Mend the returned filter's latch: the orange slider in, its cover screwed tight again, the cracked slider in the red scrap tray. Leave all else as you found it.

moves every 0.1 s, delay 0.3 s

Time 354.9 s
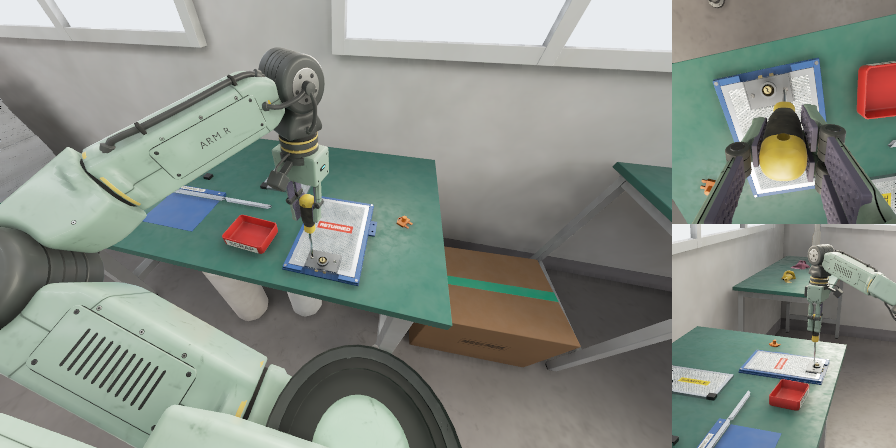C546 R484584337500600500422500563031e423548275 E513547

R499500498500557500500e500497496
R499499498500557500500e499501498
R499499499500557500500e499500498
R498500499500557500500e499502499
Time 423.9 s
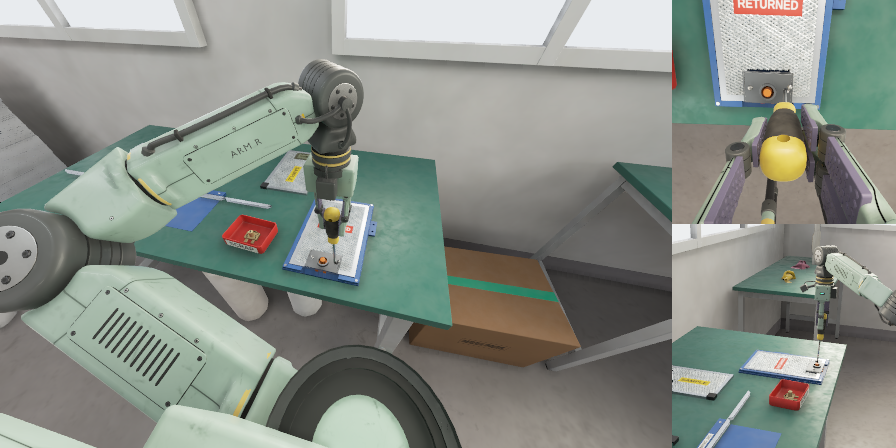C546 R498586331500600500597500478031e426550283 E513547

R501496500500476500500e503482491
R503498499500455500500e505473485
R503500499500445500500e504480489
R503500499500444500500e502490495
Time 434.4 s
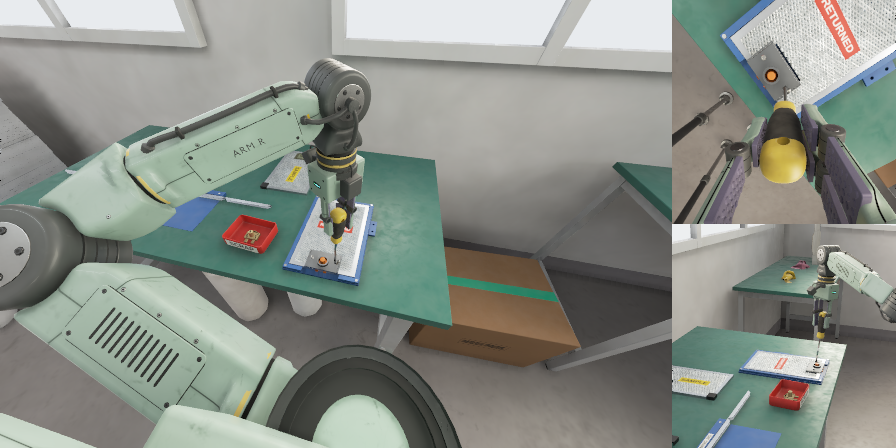C546 R499586330500600502588499548031e425549283 E513547

R497506501499532501500e500494495
R499506500499512501500e500497498
Re500499500
hold
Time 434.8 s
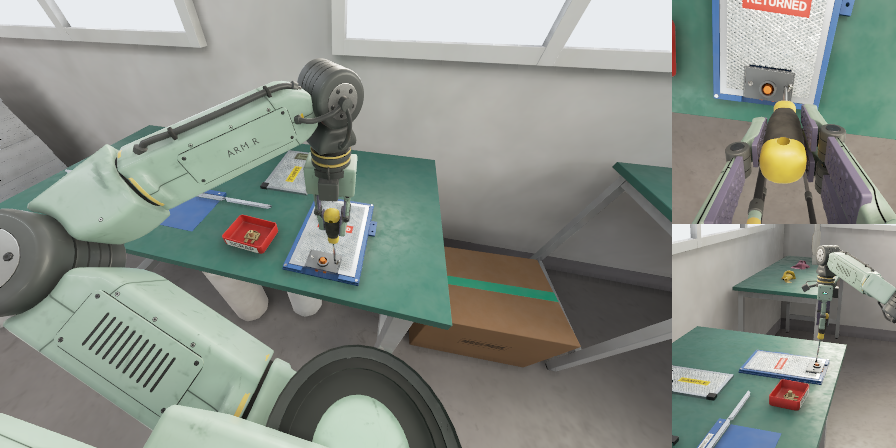C546 R497586331501600501598500480031e425548281 E513547

hold
R500502500
R500499500499497500500
R501498499499477500500e504484493
R503498498499455500500e505481492
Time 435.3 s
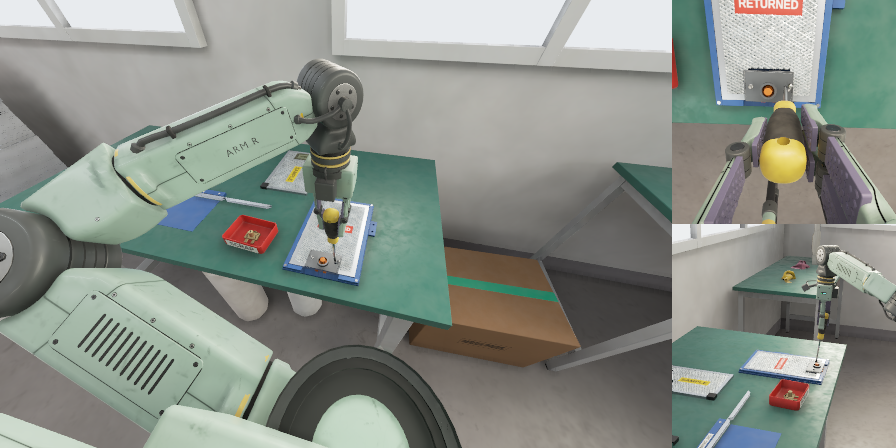C546 R497586330500600501598500478031e425547280 E513547

R505499499500446500500e505486496
R505500501500444500500e503495501
R504500501500444500500e502501505
R504500502500443500500e501502506
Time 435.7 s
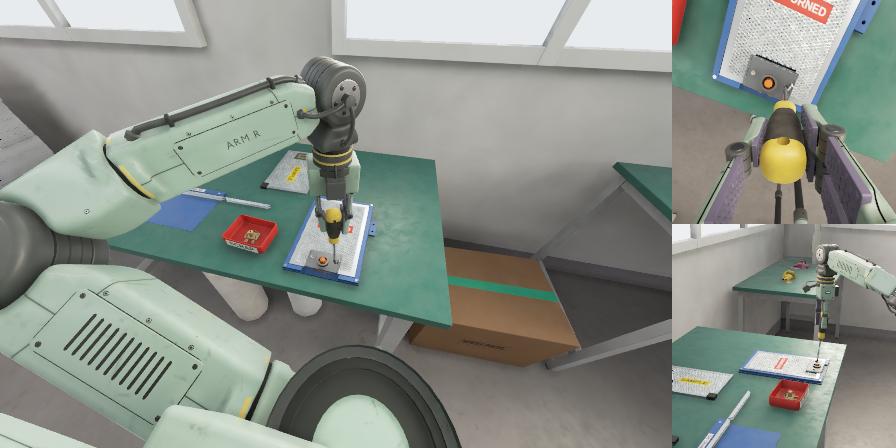C546 R499585330500600500594500533031e427541278 E513547

R503500503500444500500e503496503
R503500504500444500500e503497503
R502499504500444500500e502502505
R501500505500443500500e501503505
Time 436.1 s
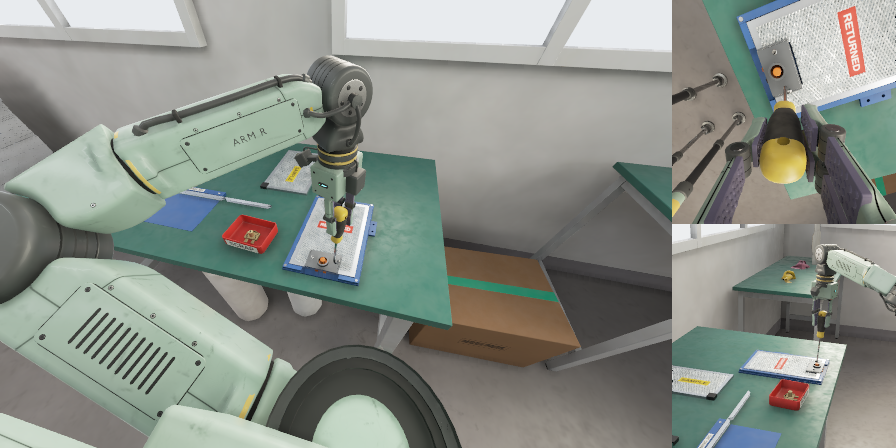C546 R500585331500600500546500589031e427541279 E513547

R500500505500444500500e501498501
R499500505500445500500e501498501
R498500505500444500500e500501502
R497500504500443500500e500500500
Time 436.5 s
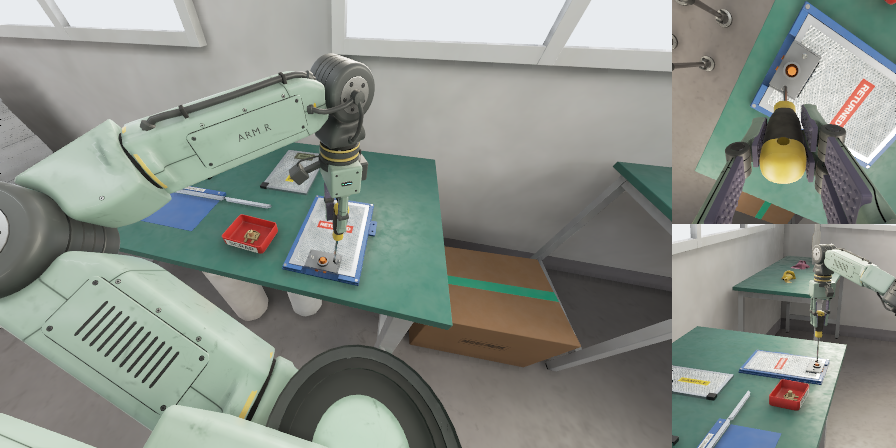C546 R501585333500600500453500588031e429540281 E513547

R496500503500443500500e500498498
R495500503500443500500e499502499
R495500502500443500500e498503498
R495500501500445500500e499499496
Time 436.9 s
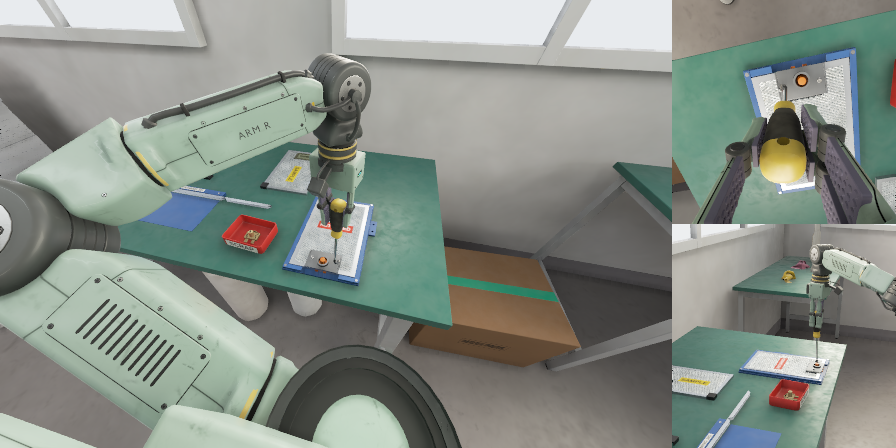C546 R500585335500600500403500524031e429540281 E513547

R495499499500443500500e498500496
R495499498500444500500e497503497
R495500498500444500500e498500495
R496500497500448500500e498502496
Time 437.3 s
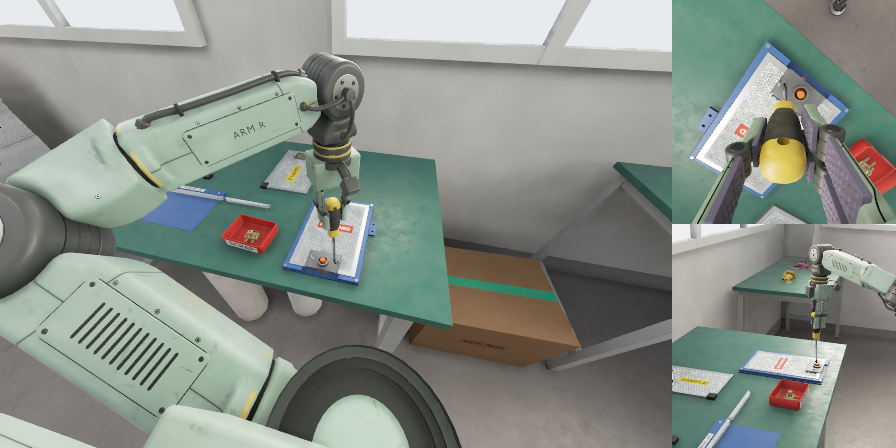C546 R497585335500600500419500441031e428541280 E513547

R498500498500466500500e498503499
hold
hold
R500500500500500500500
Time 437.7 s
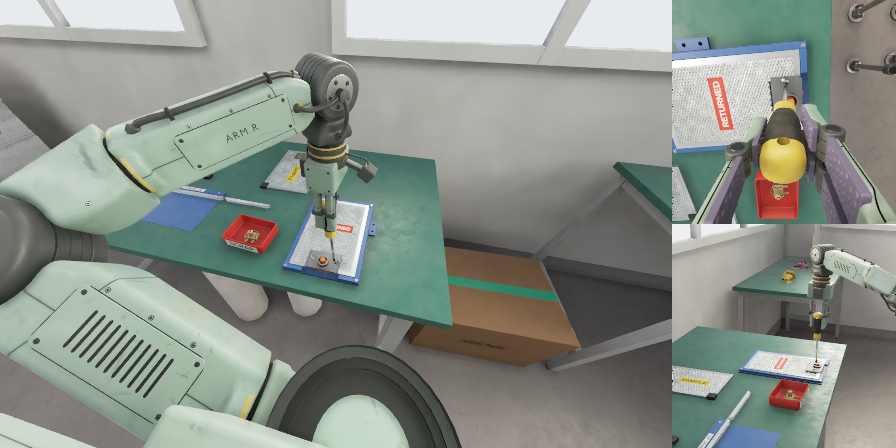C546 R496585334500600500473500404031e427541278 E513547

R500498500
R500488500
R502478503
R514477516500499498500e511502525
R527482531499498495500e518506541
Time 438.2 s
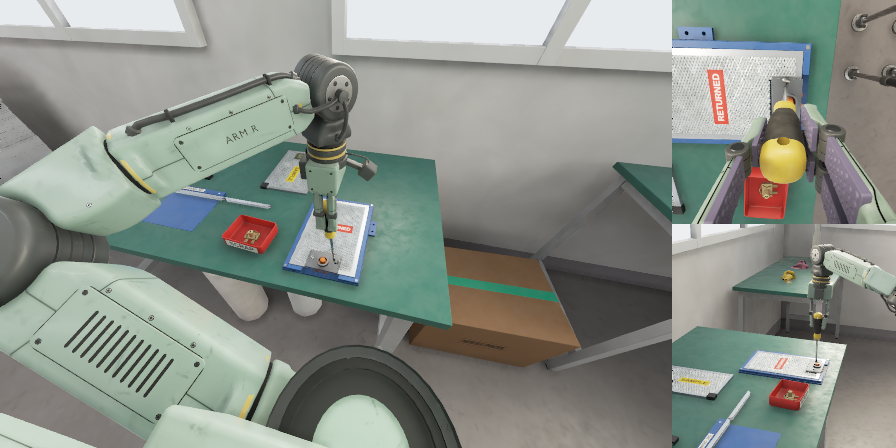C546 R496584334500600500478500403031e427541278 E513547

R535493542499497493500
R537501544500497493500
R539504546501497493500
R539505546501497493500
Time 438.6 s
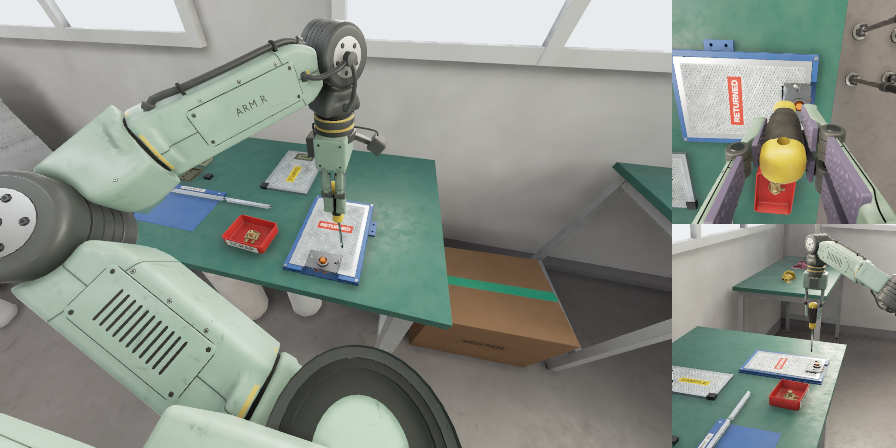C546 R504576343505600499480500402031e434542292 E513547

R539505546501497493500e531505533
R539504546500497492500e534505532
R539504546500497492500e536508531
R539505547501497493500e539509530
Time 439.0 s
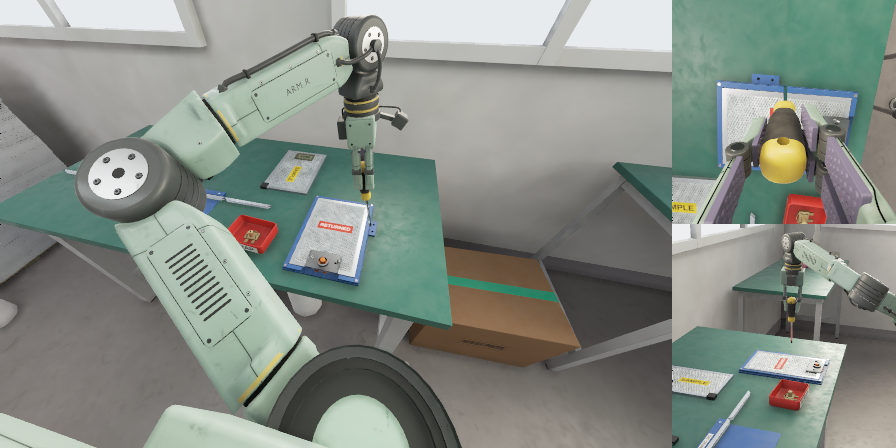C546 R520577363515599498484501401031e448544309 E513547

R538505546501497493500e541510528
R539504546500497493500e546511526
R540505547500497493500e551510523
R538505545500497493500e554509518
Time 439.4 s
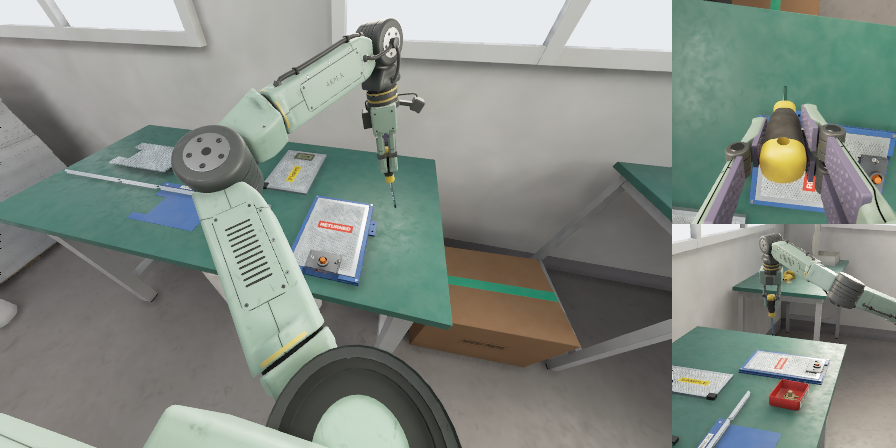C546 R535579381525597498488501401031e461546319 E513547

R534505540501497493500
R530505536501497494500
R523510530501497496504
R517518521501498497500
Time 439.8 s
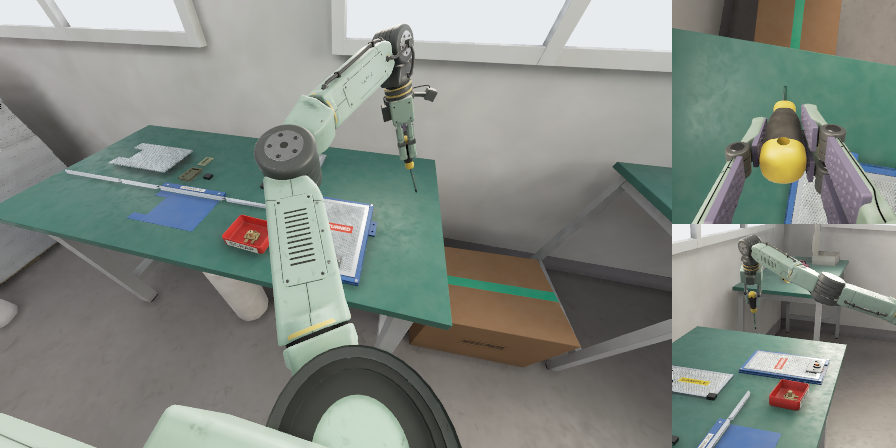C546 R555581403536593497493499400031e491552332 E513547

R509523513
R503523506
R500520502500500500500
R497513501
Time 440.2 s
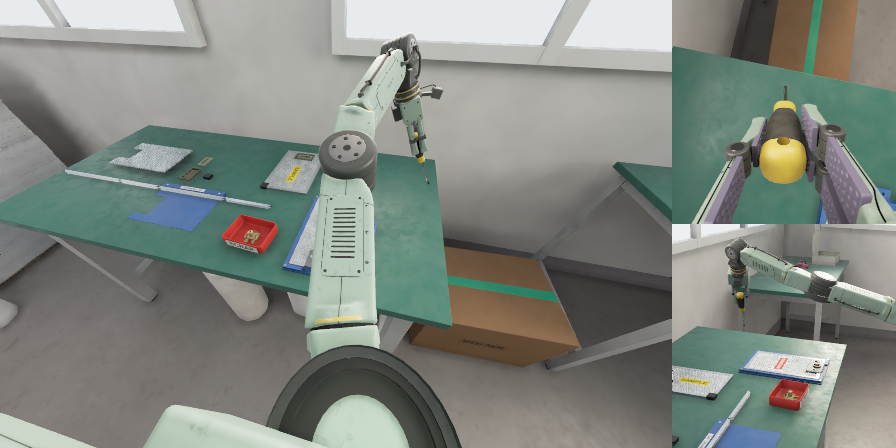C546 R563586413542591498495500400031e506555333 E513547

R494507500500500501500
R488507500500500504500
R483510501500500506500
R479513501500500507500
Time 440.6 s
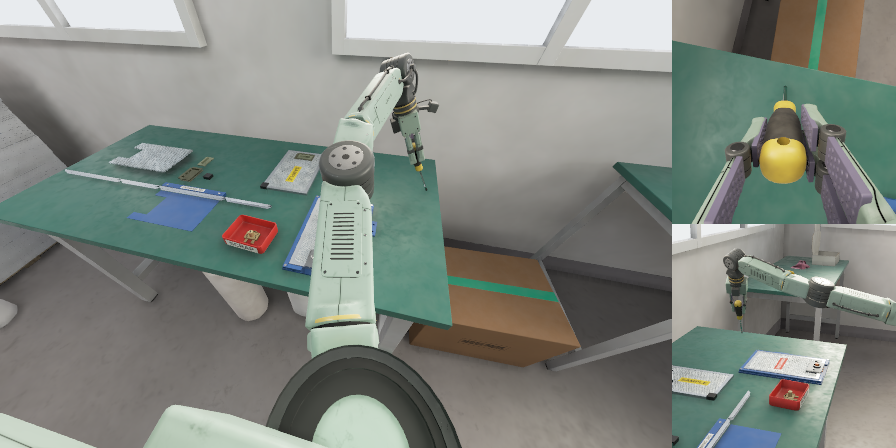C546 R564595414542591498496500400031e504560334 E513547

R479516501501500508500e488500500
R480517501501500508500e489500499
R480519501500500508500e492502499
R481520501500500508500
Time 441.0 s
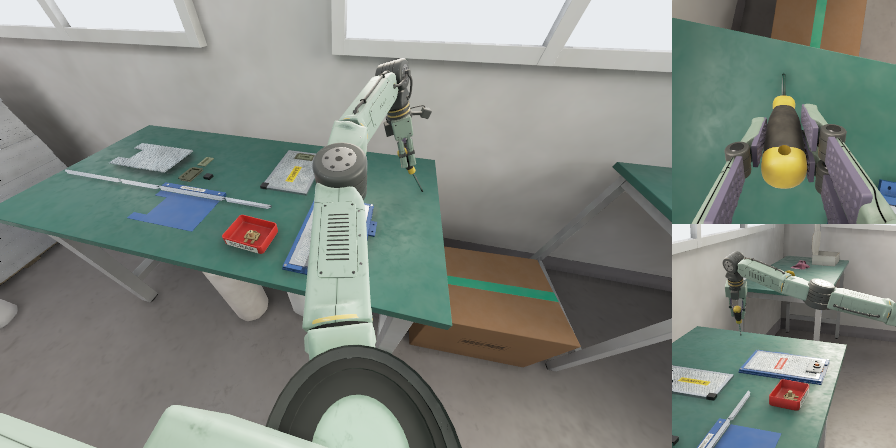C546 R556599415534594498496500400032e500561335 E513547

R483522500500500509500
R484523500500500509500
R487523500500500508500
R488523501501500508500
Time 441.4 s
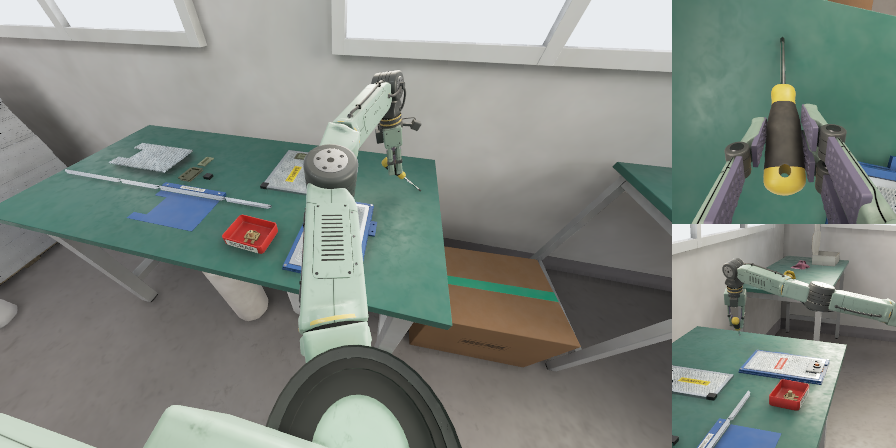C546 R548608415522597499496500400032e496562335 E513547

R491522501501500508500
R493522500500500508500
R495520500500500507500
R497515500500500505500
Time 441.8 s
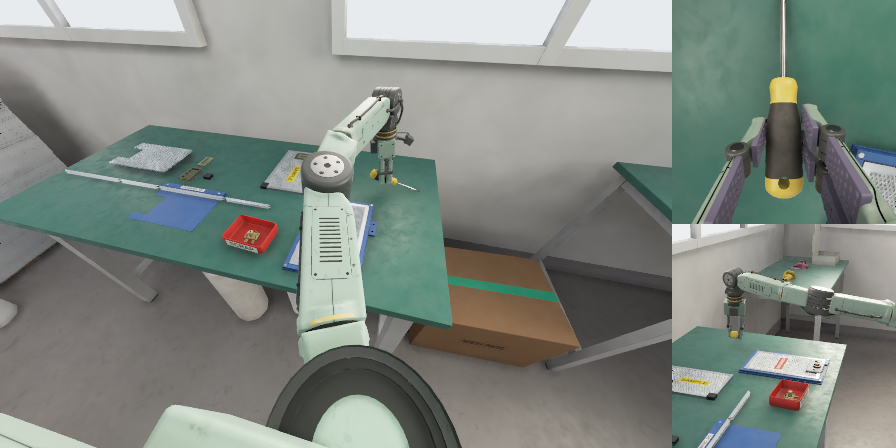C546 R542618415511599500496500400032e495566335 E513547

R498512500500500504500
R498508500
R499504500500500502500
hold
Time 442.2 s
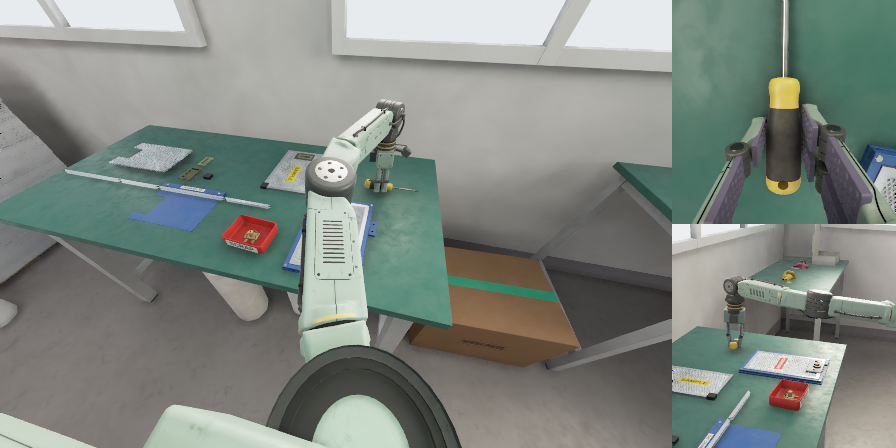C546 R540626415502600500496500400031e497569336 E513547

hold
R499502500500500500515
hold
R500500500
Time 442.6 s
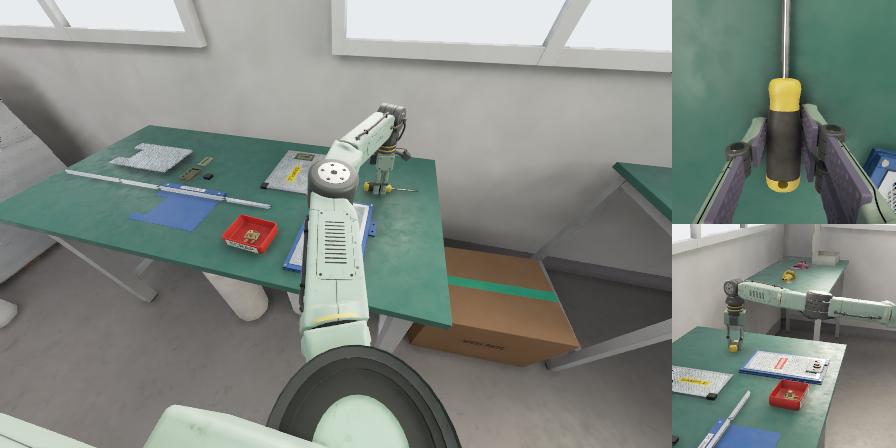C546 R540627416500600500496500400031e497569336 E513547

hold
hold
hold
hold
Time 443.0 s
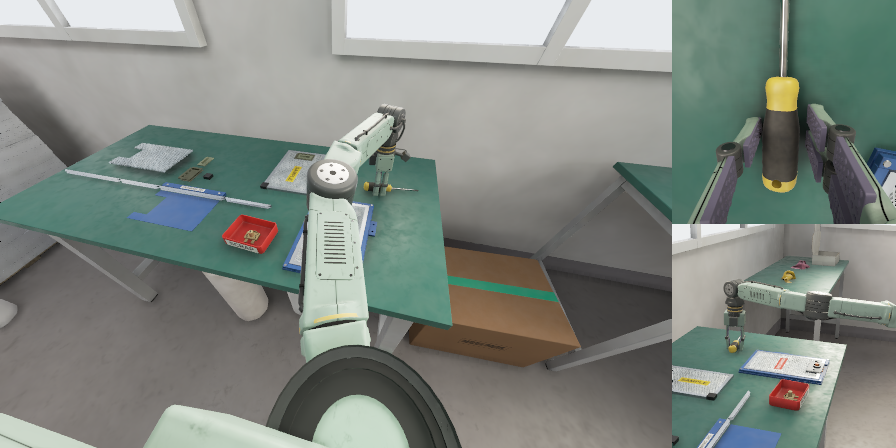C546 R539628415500600500496500400046e497569336 E513547

hold
R500488500
R499475498500500500495e501484499
R496462492500501500500e492475496
R490458484
R482471470500502500500
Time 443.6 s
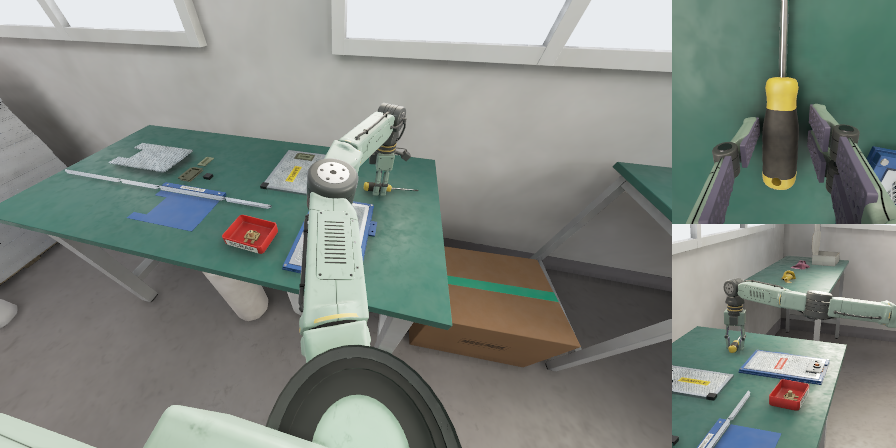C546 R540624415500600500496500400046e497566335 E513547

R475489458500503500500
R471499451499504500500e435489477
R470501449499504500500e441490474
R469501447499503500500e445493471
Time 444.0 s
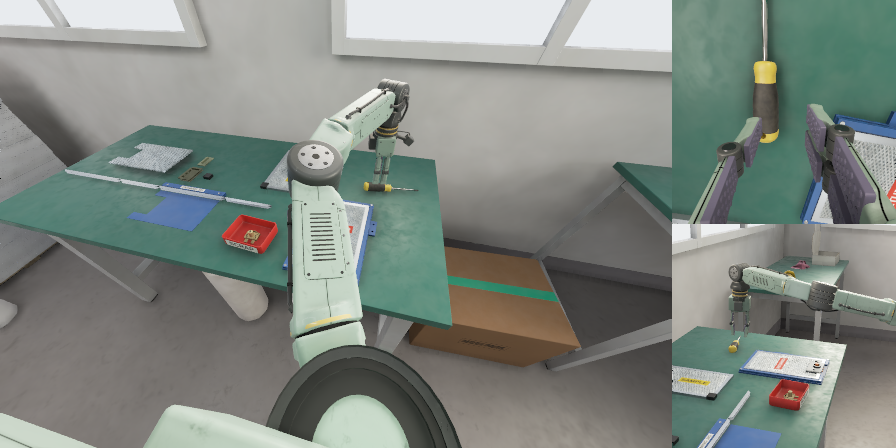C546 R534610406500600501493501400041e478557330 E513547

R469501448498503499500e450494468
R469501448498504499500
R470501448499504500500
R470501449499503500500e461496461
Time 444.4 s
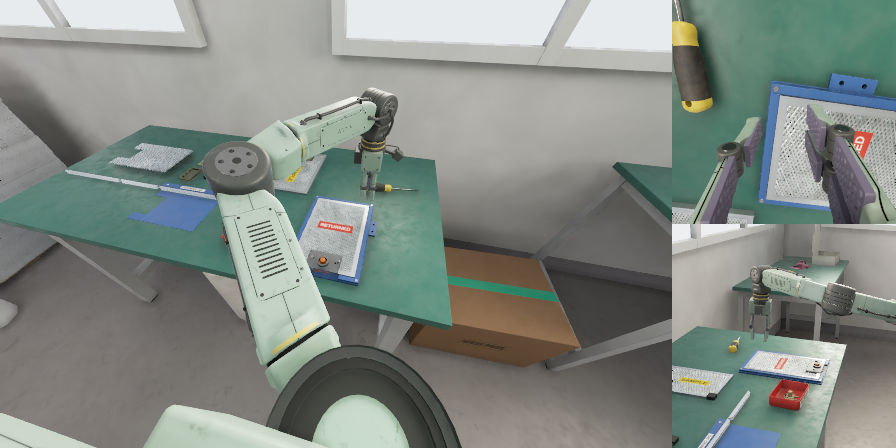C546 R521610383500600502488502401041e454553317 E513547

R470501448498503500500
R470500448498504500500
R470500448499504500500
R471503451499504500500e472503453
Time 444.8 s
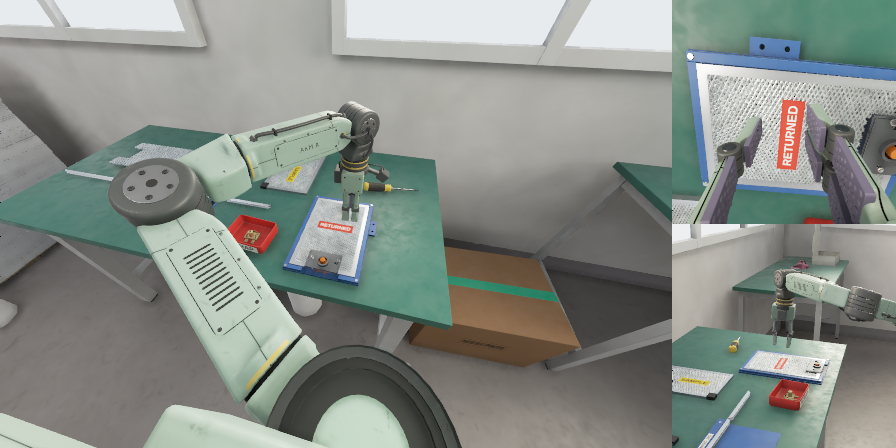C546 R507610361500600501483501401041e436551300 E513547

R474506456499503500500e477504455
R483512470499502500500e485508470
R492518485e492510487
R497515496e497507497
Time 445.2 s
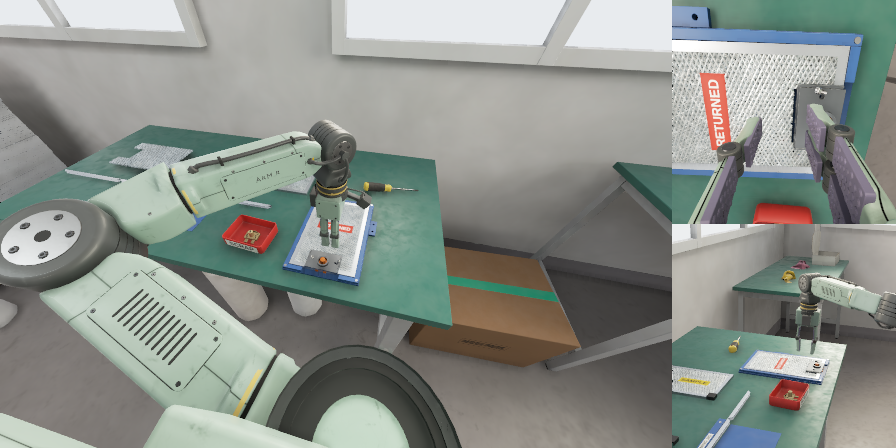C546 R494611339500600501477501403041e423553279 E513547

hold
hold
hold
R500506500
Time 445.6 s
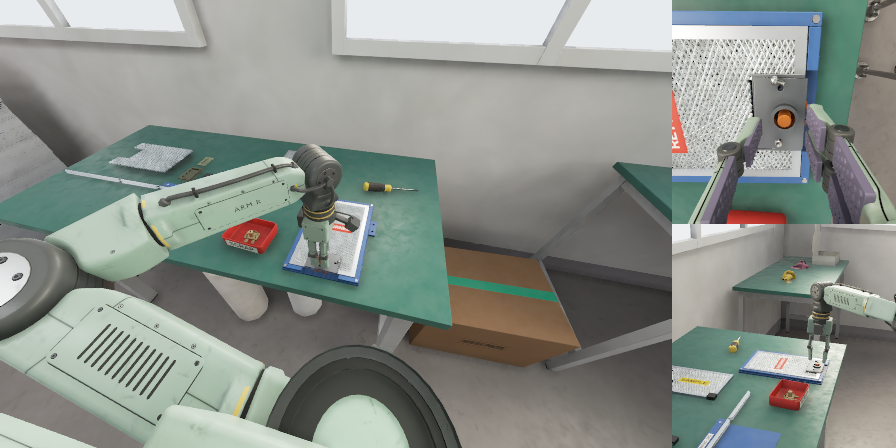C546 R491617333500600501476501403041e421555276 E513547

R499511499499501500500
R499513500
R500512500
hold
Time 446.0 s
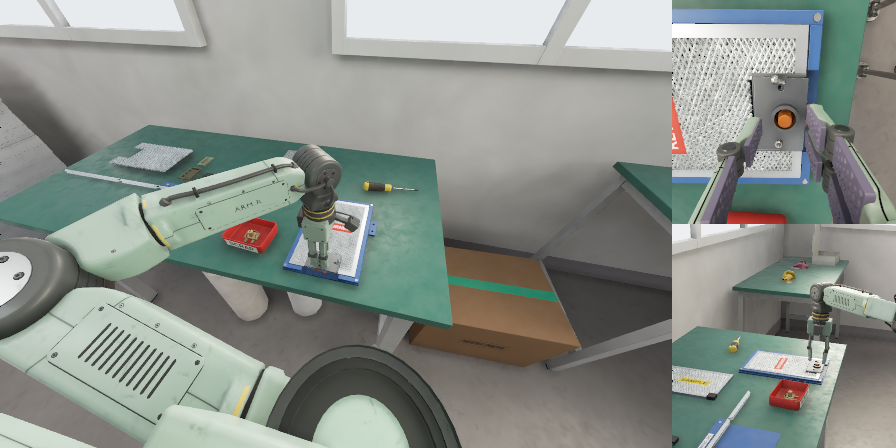C546 R491618333500600500476500403041e421556276 E513547

R500502500
hold
R500500500500500500482
hold
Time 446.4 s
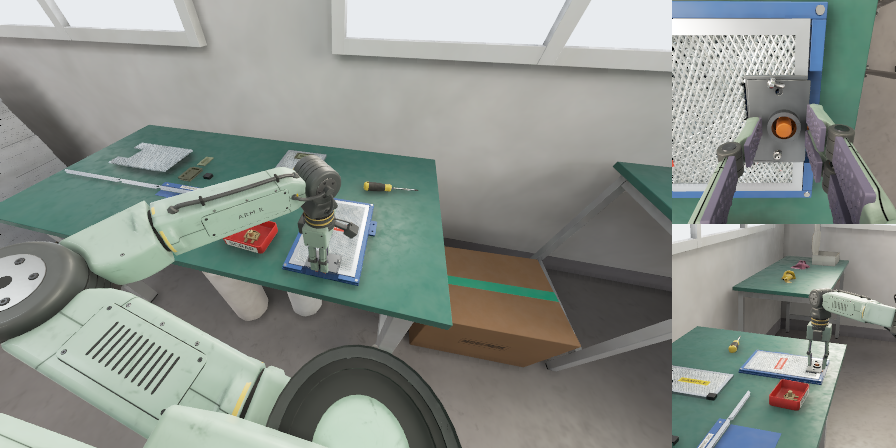C546 R490622333500600500475500403041e420558277 E513547

hold
hold
hold
hold
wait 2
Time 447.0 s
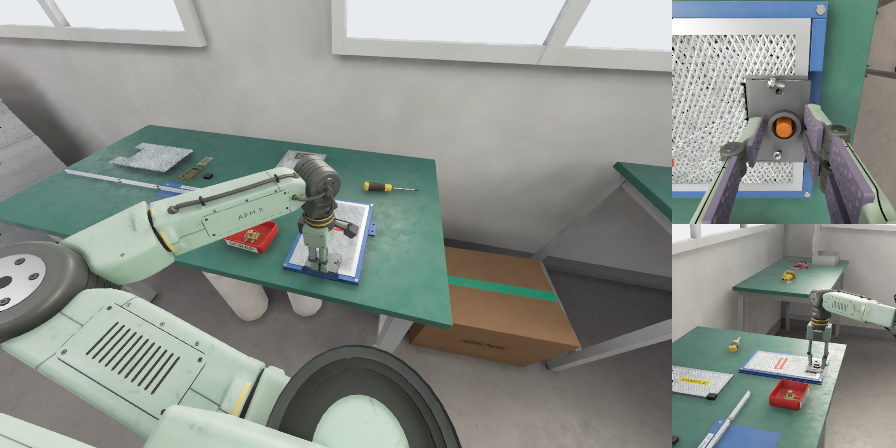C546 R491622333500600500475500403030e420558277 E513547

hold
R500500500500500500490
hold
hold
hold
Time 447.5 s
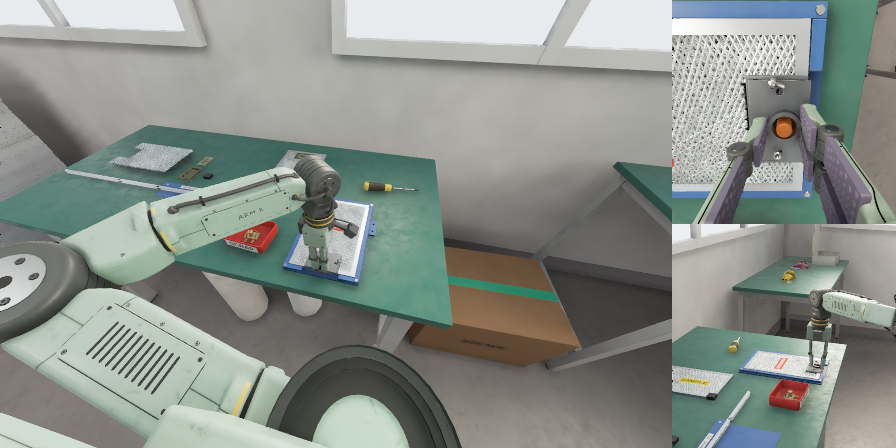C546 R491622333500600500475500403029e420558277 E513547

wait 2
R500500501500499500500
hold
R501500501500499500500
hold
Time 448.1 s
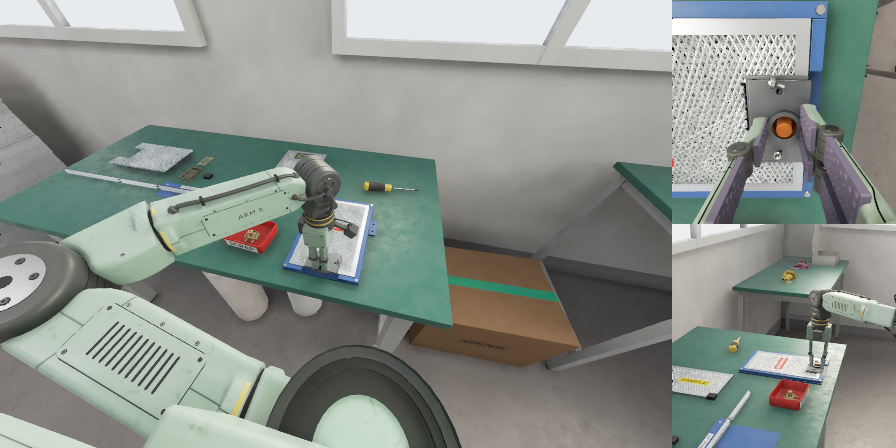C546 R491622333500600500475499403029e420558277 E513547

hold
hold
R500500500500500500512
hold
hold
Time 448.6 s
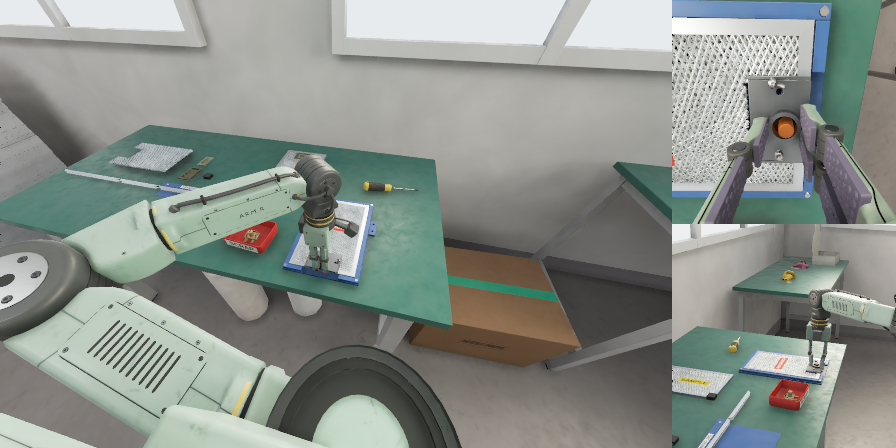C546 R491622333500600500477499403029e420558277 E513547

hold
hold
hold
hold
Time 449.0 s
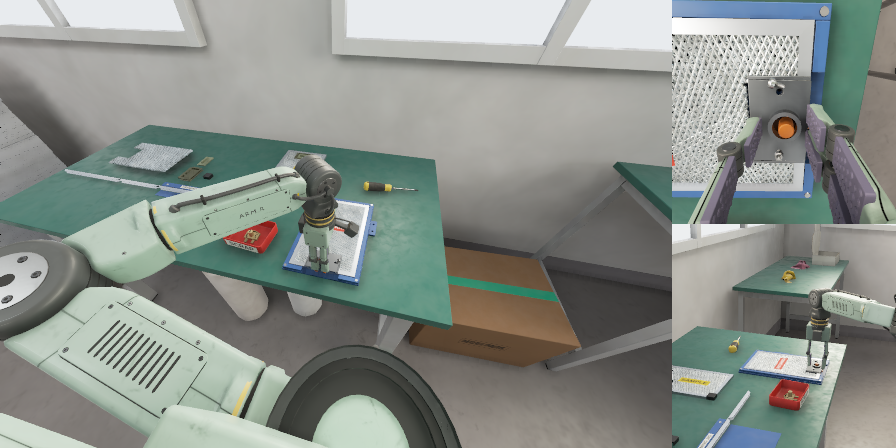C546 R491622333500600500477499403041e421558277 E513547

hold
R500488500
R501477500500503500474
R504480501500518500500e501495502
R507491501500534500500e502504508
R509498501500542500500e501512511
R511500502500546499500e502514513
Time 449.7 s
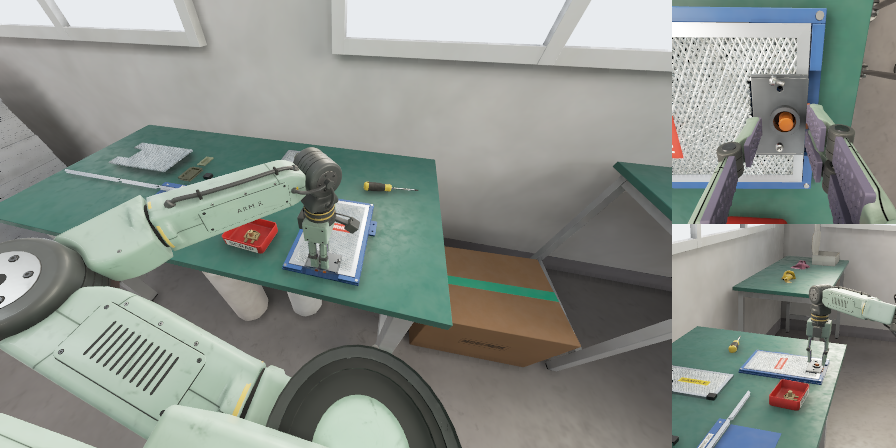C546 R491616333500600500472500404038e421556277 E513547

R510500502500546500500e503511513
R510501501500545500500e503513513
R510501501500546500500e504512513
R510501501500546500500
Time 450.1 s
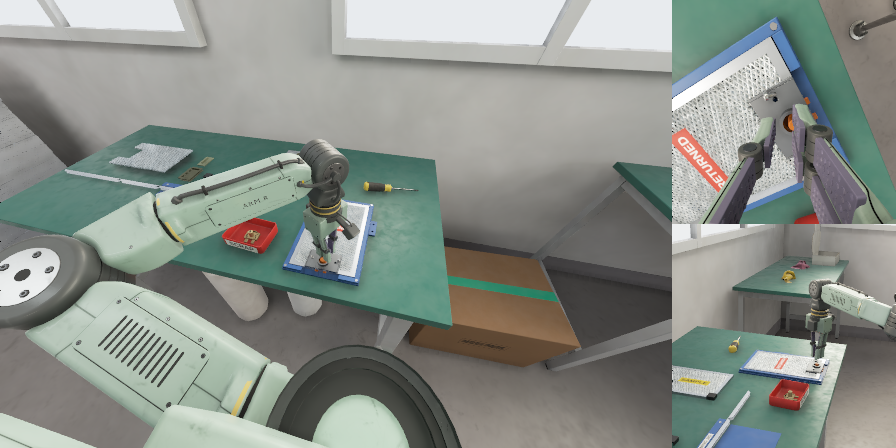C546 R495615334500600500419500441015e422561282 E513547

R510500501500546500500
R509502501500542500500
R506507501500528500500
R503511500500512500500e501507503
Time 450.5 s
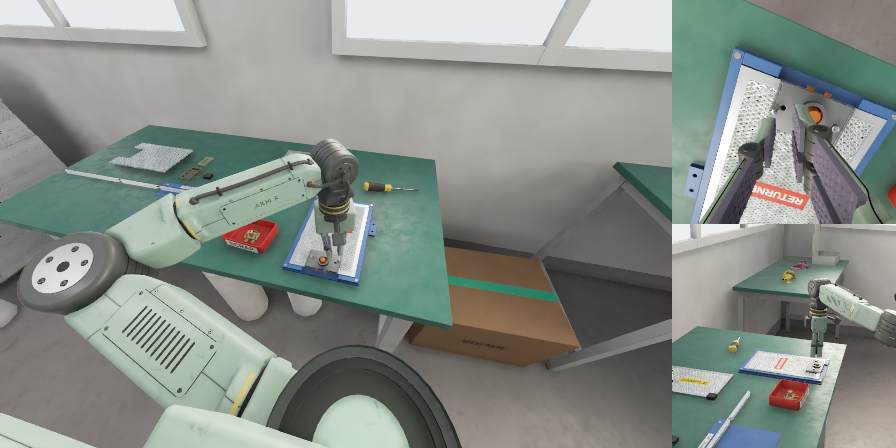C546 R499615334500600500400500497015e423565287 E513547

R501509500500504500500e500501500
hold
hold
hold
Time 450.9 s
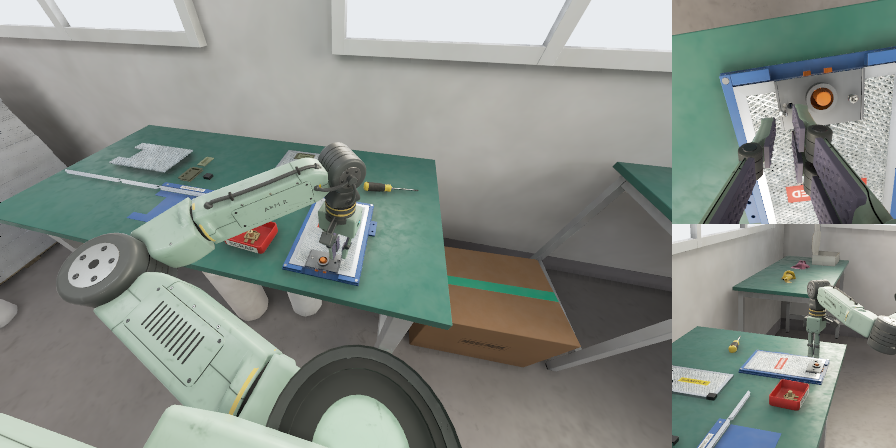C546 R502619335500600499408500540015e425570290 E513547

R500501500
R500503501
R500505501
R500506501
R500506500
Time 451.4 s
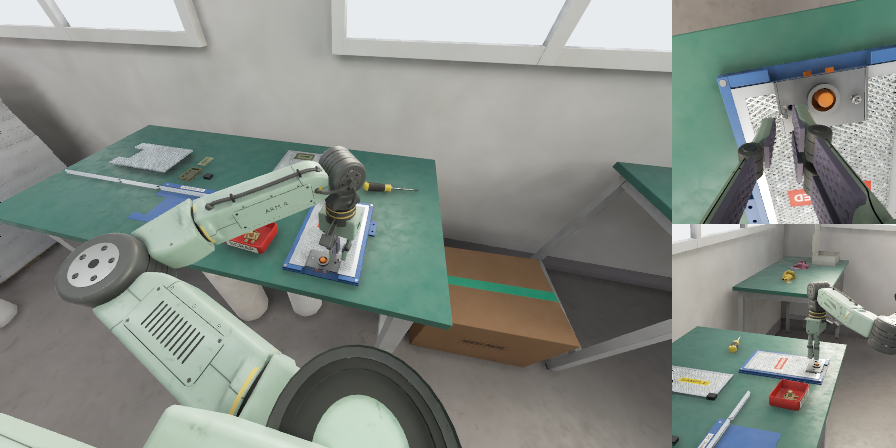C546 R502619335500600500408500540015e425570290 E513547

R500505500
R500505500
hold
R500501500
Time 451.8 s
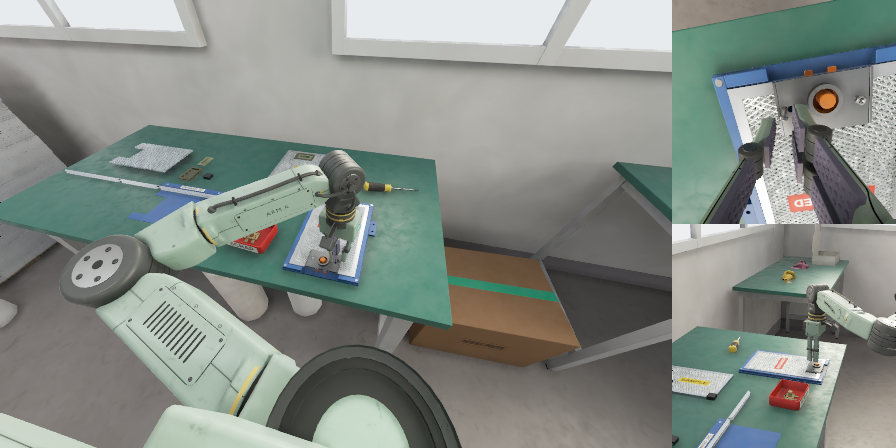C546 R502622335500600500408500540015e424572290 E513547

hold
hold
R500500500500500500492
hold
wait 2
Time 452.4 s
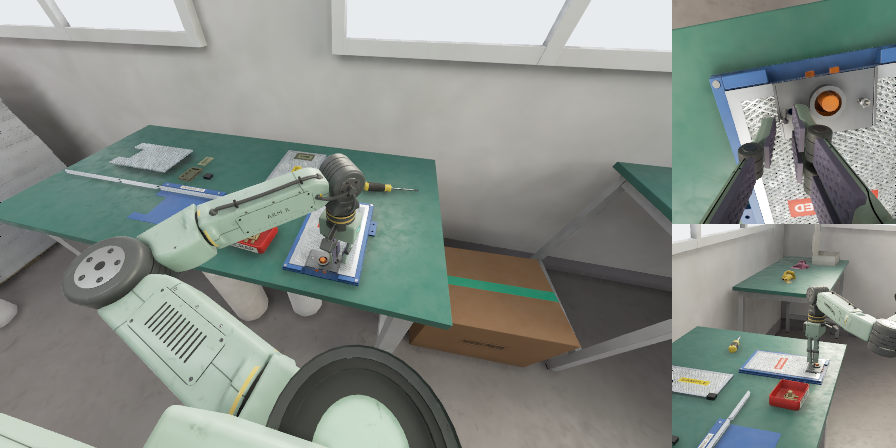C546 R502623335500600500408500540015e424572290 E513547

R500500500500500500497
hold
hold
hold
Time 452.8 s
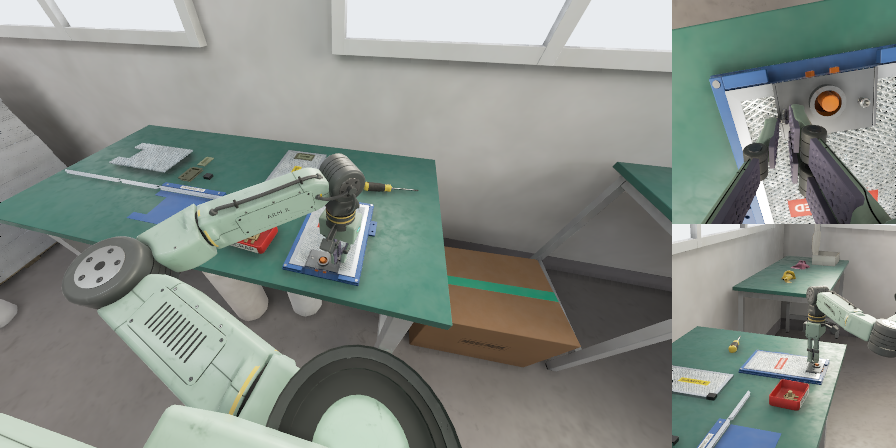C546 R502623335500600500408500540009e424572290 E513547

R500493500
R500485500500502500500
R501480497499511500500
R503481494497521500500e504480502
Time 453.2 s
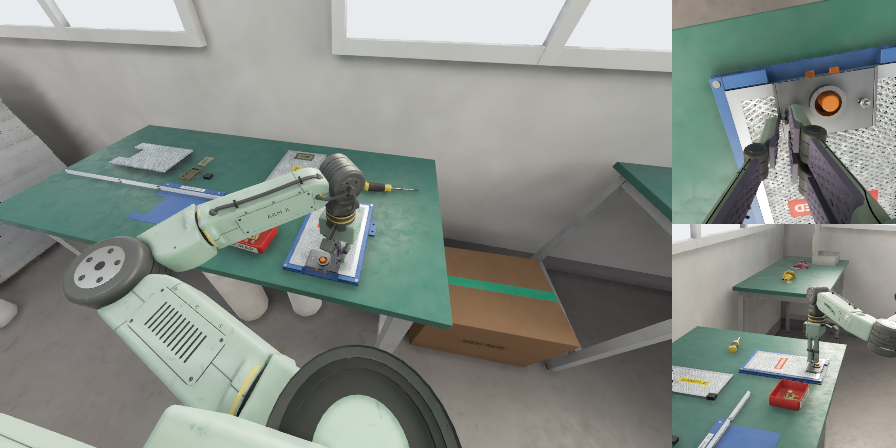C546 R502622335500600500408500540008e424572290 E513547

R504488492495533500500e506479504
R504496490493541500500e505484505
R505501489492545498500e505491506
R505501489493545497500e505491505
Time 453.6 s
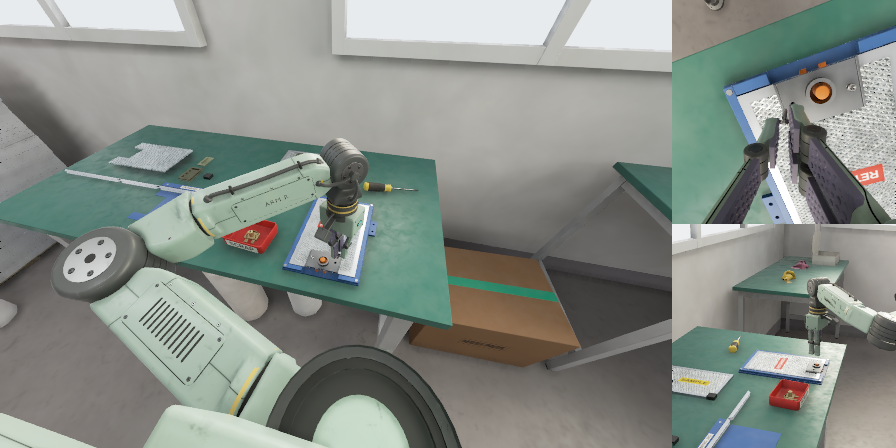C546 R503614333499600496425502566008e426565291 E513547

R505501489493545496500e505494506
R505501489492545495500e506490506
R505501490491544494500e506496508
R505500489491545492500e507494507
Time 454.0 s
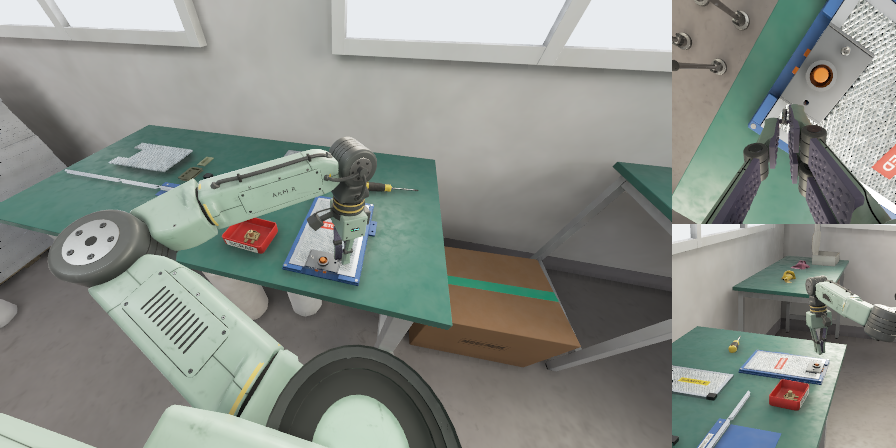C546 R505615328496599486484513598008e428561294 E513547

R505501489491544491500e505496506
R505501489491544490500e506497507
R506501489491545489500e506494506
R505501489491544488500e506499507
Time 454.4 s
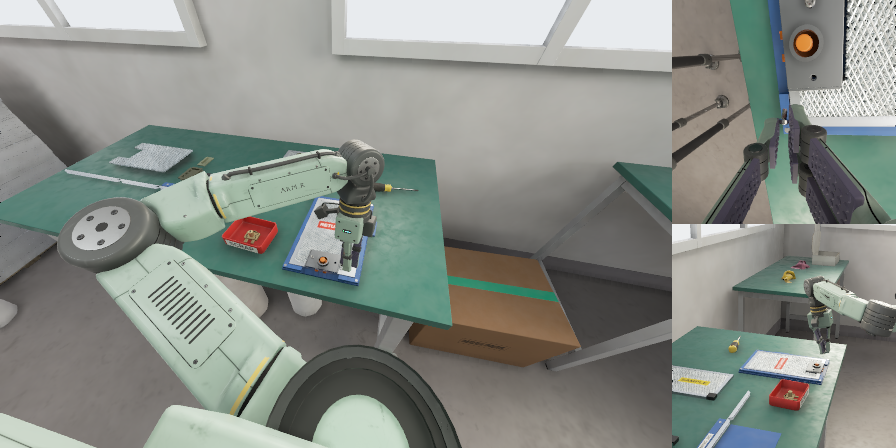C546 R507615323494597476550524583008e431559297 E513547

R505500489490543487500e505499507
R505501489490543486500e506495506
R504502491490541486500e505500507
R504504492490537486500e506499507
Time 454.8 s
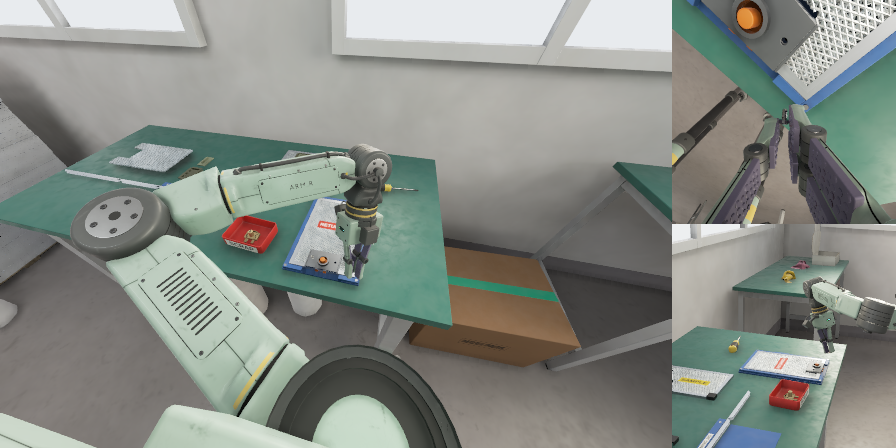C546 R510615318492594466594519529008e433558300 E513547

R503513494494523491500e503500504
R501520496498510496500e501506503
R501520498e499511503
R500514500e499508502
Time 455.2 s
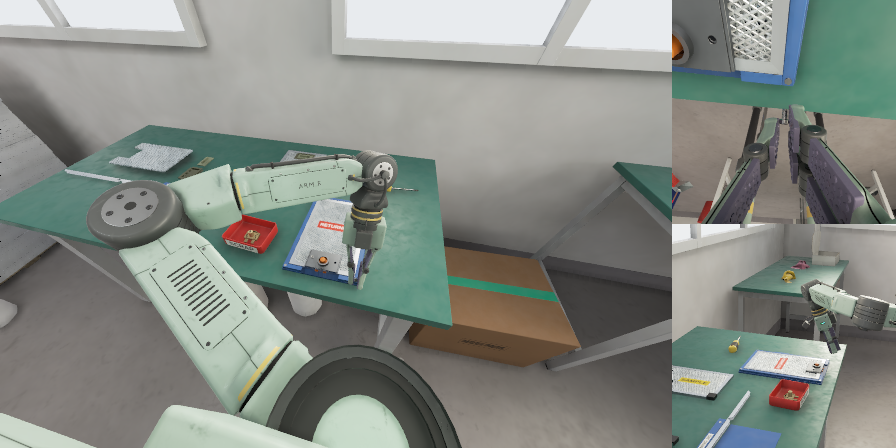C546 R511618315489591459598501478008e436557302 E513547

R500507500e499503500
hold
hold
hold
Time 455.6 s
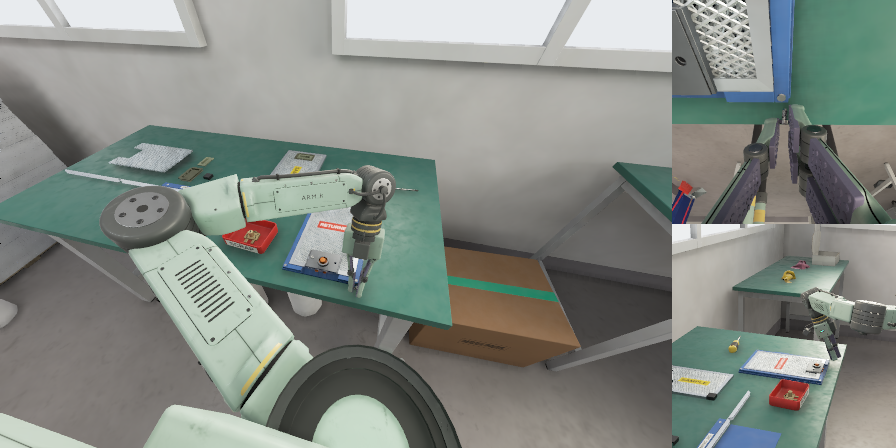C546 R511625314489591459597500476008e435560303 E513547

hold
R501500502
R502500503
R502500504
R501500504
